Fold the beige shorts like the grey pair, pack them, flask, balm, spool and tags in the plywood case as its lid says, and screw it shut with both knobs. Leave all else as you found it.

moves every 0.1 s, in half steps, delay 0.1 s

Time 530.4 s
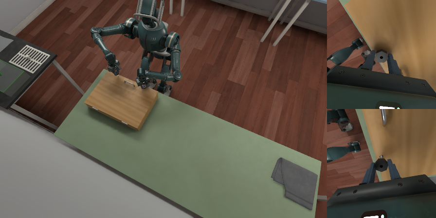C566 R387827486500600500457500410034e349771552 L451836455501600501404501474034e521805464

L500500500498578501500
L500500500499578503500
L500500500501580502500
L500500500500580500500
L500500500501578502500
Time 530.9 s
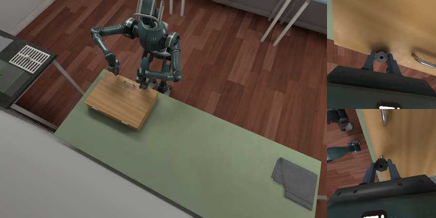C566 R387827486500600500457500410034e349771552 L451836455501600500411501546034e521804463

L500500500501578502500
L500500500500560500500
L500500500500530500500
hold
hold
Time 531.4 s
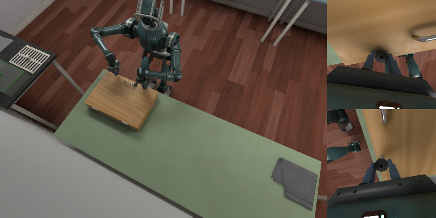C566 R387827486500600500457500410034e349771552 L451836455501600500439500579034e522803463

L500500500500500500518
hold
hold
hold
hold
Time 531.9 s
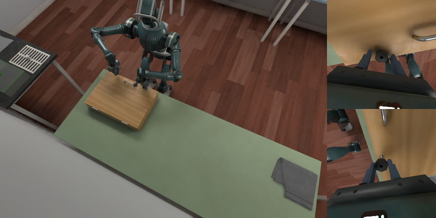C566 R387827486500600500457500410034e349771552 L451836455501600500439500579052e522804463

hold
L500500500500474500500
L500500500500426500500
L500500500500392500500
L500500500501382497500
L500500500501382497500
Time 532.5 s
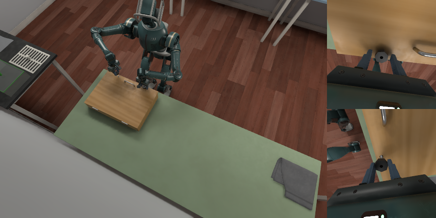C566 R387827486500600500457500410034e349771552 L451836455501600501405500532052e521805464

L498500501499382498500
L501500502499382498500
L500500500500382500500
L500500500500382500500
L500500500499382498500
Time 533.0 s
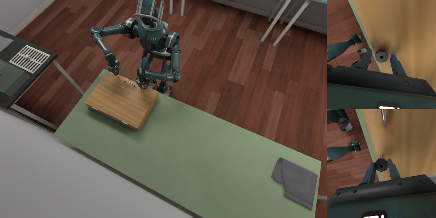C566 R387827486500600500457500410034e349771552 L451836456500600501430501428052e520809464

L500500500501382497500
L500502500502380499500
L500502500500380500500
L500500500499382498500
L500500500499410498500
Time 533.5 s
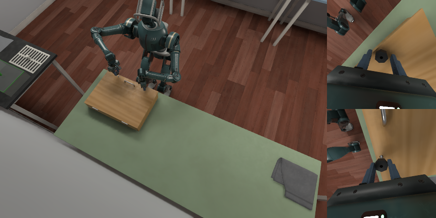C566 R387827486500600500457500410034e349771552 L451836456499600500545501411052e518813465

L500500500500456500500
L500500500
hold
hold
hold
L500500500500500500497
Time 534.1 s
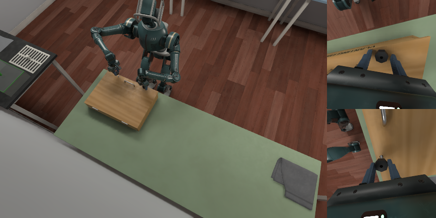C566 R387827486500600500457500410034e349771552 L451836455499600500561501421052e518814465

hold
L500500500500500500497
hold
L500500500500500500497
hold
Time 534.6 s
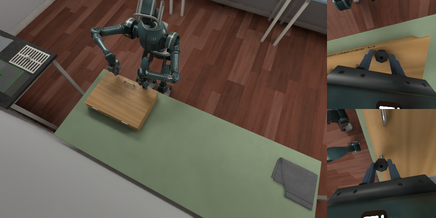C566 R387827486500600500457500410034e349771552 L451836455499600500561501421044e518814465

L500500500500500500497
hold
L500500500500500500497
hold
L500500500500500500497
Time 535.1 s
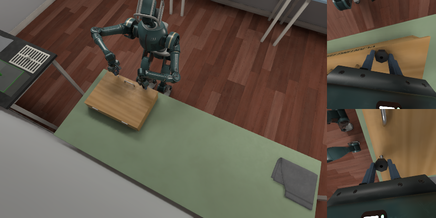C566 R387827486500600500457500410034e349771552 L451836455499600500561501421038e518814465

hold
L500500500500500500497
hold
L500500500500500500497
hold
L500500500500500500497
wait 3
L500500500500518500500
L500500500500550500500
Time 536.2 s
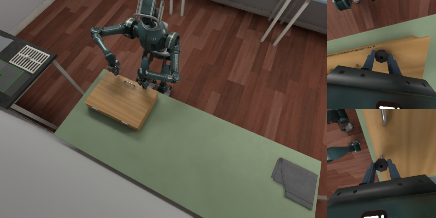C566 R387827486500600500457500410034e349771552 L451836455499600500557501418034e518813465

L500500500500572500500
L500500500500578500500
L500500500500578500500
L500500500501578502500
L500500500501580502500
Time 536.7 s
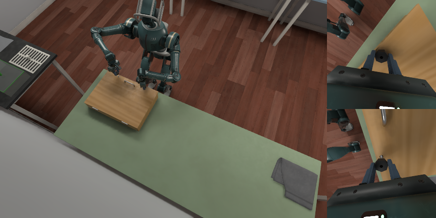C566 R387827486500600500457500410034e349771552 L451836455499600501482501402035e519811465

L500500500500580500500
L500500500500578500500
L500500500501578502500
L500500500501578502500
L500500500498578501500
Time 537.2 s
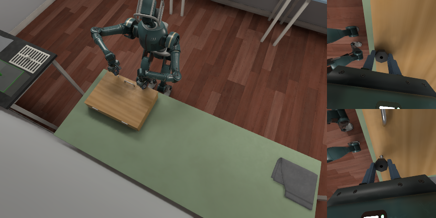C566 R387827486500600500457500410034e349771552 L451836456500600502424501435035e520809464

L500500500498580501500
L500500500501580502500
L500500500501578502500
L500500500499578503500
L500500500499580503500
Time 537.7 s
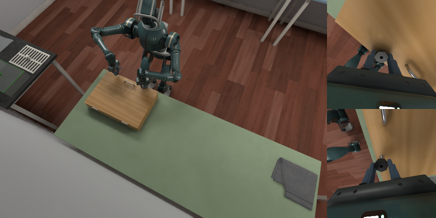C566 R387827486500600500457500410034e349771552 L451836456501600501401501511035e521807464

L500500500500580500500
L500500500500578500500
L500500500501578502500
L500500500501578502500
L500500500501560502500
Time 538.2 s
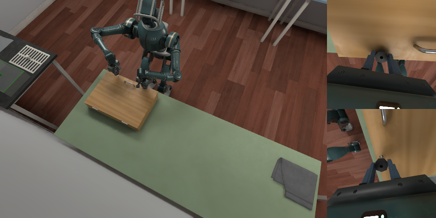C566 R387827486500600500457500410034e349771552 L451836455501600501429501571034e521805463

L500500500500530500500
hold
hold
L500500500500500500518
hold
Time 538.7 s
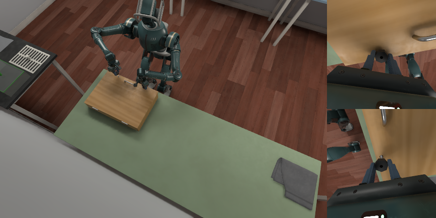C566 R387827486500600500457500410034e349771552 L451836455501600500439501579038e521805463

hold
hold
hold
hold
L500500500500474500500
L500500500500426500500
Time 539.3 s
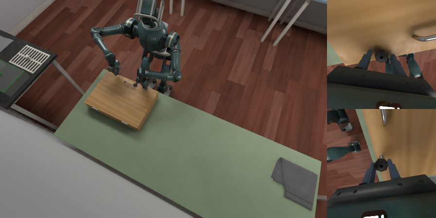C566 R387827486500600500457500410034e349771552 L451836455501600500433501574052e521805463

L500500500500392500500
L500500500501382497500
L500500500501382497500
L500500500499382498500
L501502502499382498500
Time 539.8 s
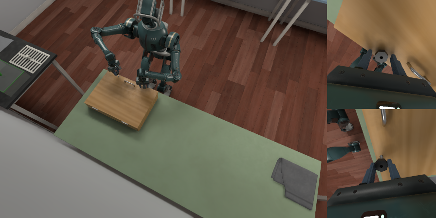C566 R387827486500600500457500410034e349771552 L451836455501600502403501477052e520808464

L500500500500382500500
L498500501500382500500
L498500501499382498500
L500500500501382497500
L502500499502380499500
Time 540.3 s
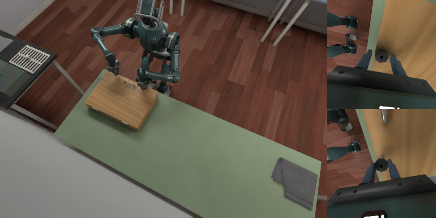C566 R387827486500600500457500410034e349771552 L451836456500600501478501402052e519813465

L499500498500380500500
L500500500499382498500
L500500500499410498500
L500500500500456500500
L500500500
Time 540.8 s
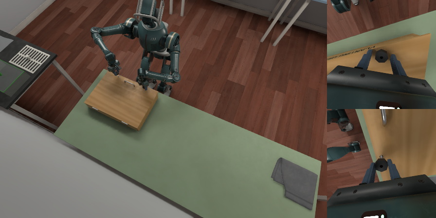C566 R387827486500600500457500410034e349771552 L451836455499600500561501420052e518814466

hold
hold
hold
L502500499500500500497
hold
L500500500500500500497
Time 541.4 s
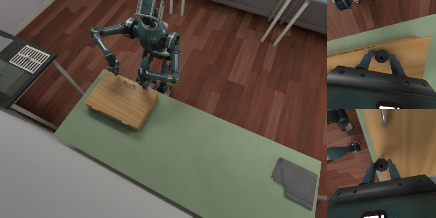C566 R387827486500600500457500410034e349771552 L451836455499600500561501421049e519814466

hold
L500500500500500500497
L500500500
L500500500500500500497
hold
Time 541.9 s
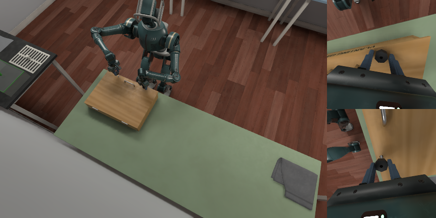C566 R387827486500600500457500410034e349771552 L451836455499600500561501421041e519814466

L500500500500500500497
hold
L500500500500500500497
hold
L500500500500500500497
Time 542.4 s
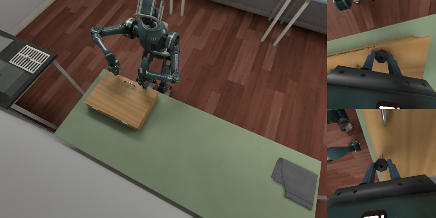C566 R387827486500600500457500410034e349771552 L451836455499600500561501421035e518814466

hold
L500500500500500500497
hold
L500500500500500500497
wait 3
L500500500500518500500
L500500500500550500500
L500500500500572500500
L500500500500578500500
L500500500500578500500
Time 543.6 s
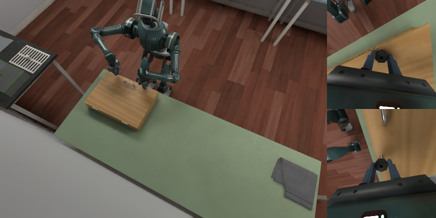C566 R387827486500600500457500410034e349771552 L451836456499600501525501403035e519812465

L500500500501578502500
L500500500501578502500
L500500500500580500500
L500500500500580500500
L500500500501578502500
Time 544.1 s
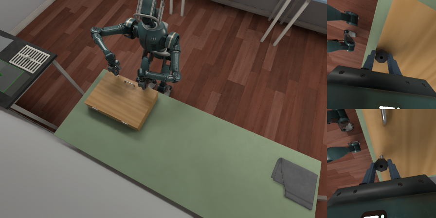C566 R387827486500600500457500410034e349771552 L451837455500600502453501412035e520810464

L500500500501578502500
L500500500498578501500
L500500500498580501500
L500500500501580502500
L500500500501578502500
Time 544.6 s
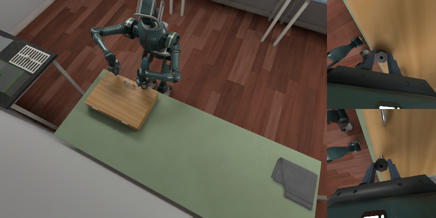C566 R387827486500600500457500410034e349771552 L451837455501600502405501468035e520808464

L500500500501578502500
L500500500501578502500
L500500500499580503500
L500500500499580503500
L500500500500578500500
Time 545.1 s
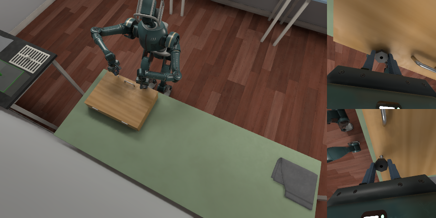C566 R387827486500600500457500410034e349771552 L451837455501600501409501541035e521806464

L500500500500578500500
L500500500501562502500
L500500500500530500500
hold
hold
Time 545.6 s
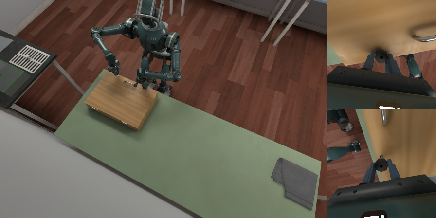C566 R387827486500600500457500410034e349771552 L451837455502600500440501580034e521805463

L500500500500500500518
hold
hold
hold
hold
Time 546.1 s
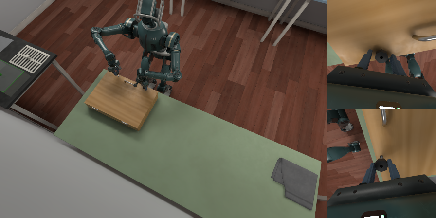C566 R387827486500600500457500410034e349771552 L451837455502600500440501580052e521805463

hold
Le504492499
L498500501501500502500
L498500501499500504500e512486498
L500500500
hold
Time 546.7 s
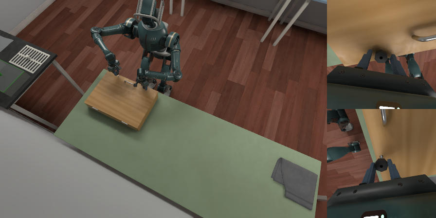C566 R387827486500600500457500410034e349771552 L451837455500600500440500580052e522803463

hold
L500500500500492500500
L500500500500450500500
L500500500502406499500
L500500500501386497500
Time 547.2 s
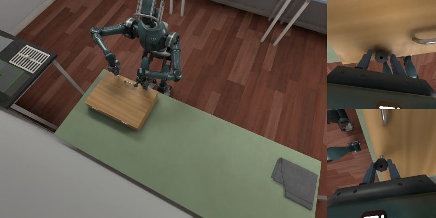C566 R387827486500600500457500410034e349771552 L451837455500600500421500561052e522804463

L500500500499382498500
L500500500500382500500
L502500499500382500500
L500500500501382497500
L499500503501382497500
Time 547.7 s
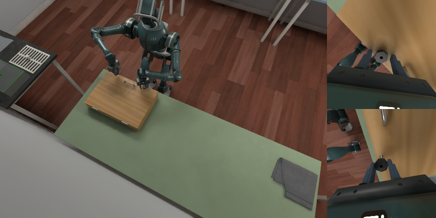C566 R388827486500600500457500410034e349771552 L451837455500600500410500456052e521807464

L500500500499380498500
L502500499500380500500
L500500500500382500500
L500500500499382498500
L500502500501382497500
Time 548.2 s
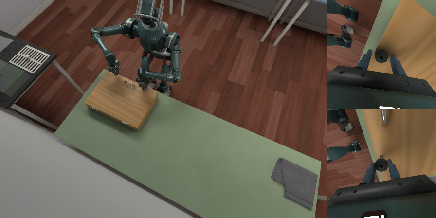C566 R387827486500600500457500410034e349771552 L451837455500600500512500401052e520810465

L500500500502390499500
L500500500500432500500
L500500500500476500500
L500500500500496500500
hold
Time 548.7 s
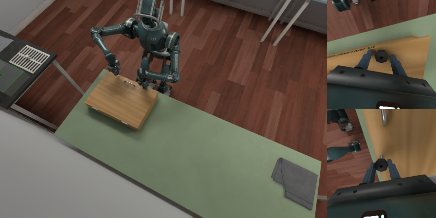C566 R387827486500600500457500410034e349771552 L451837455500600500561500420052e519812465

hold
L500500500500500500497
hold
L500500500500500500497
L500500500500500500497
hold
